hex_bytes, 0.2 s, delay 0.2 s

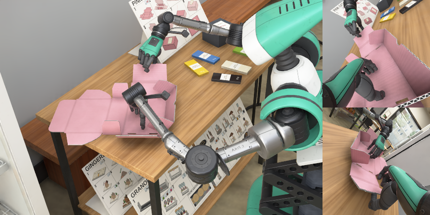R -107 976 1488, -27 95 -13, -35 -22 -91, 26, tips 17 18 107, 17 75 107, 6 44 74, -9 40 66, -21 39 60. L -128 1024 1238, -2 100 0, 1 0 -100, 64, tips 14 -6 124, 21 -85 125, 4 -85 125, -12 -86 121, -28 -88 109. Base. Camera 1040, -4 62 79, 100 6 0

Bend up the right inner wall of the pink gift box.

8559AC72878781081EBCE8008008008008008008008008008008008008008008008008008008008008005D8800800800800800800800800800800800800800800800800800800
